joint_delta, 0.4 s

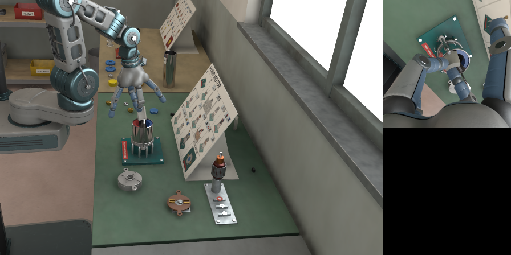R joints 30 -66 -16 146 10 43 106, 417 15 178, 16 -5 -99, 21 -98 8, 2, tips 0 -10 156, 98 0 156, 0 11 157, -98 0 156. Torso joints 580. Base. Camera 210 -1373 919, 25 83 -50, 97 -24 8

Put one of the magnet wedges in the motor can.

R552476546459464507445498t500514492i499500500m500476485r501500500 B500500500
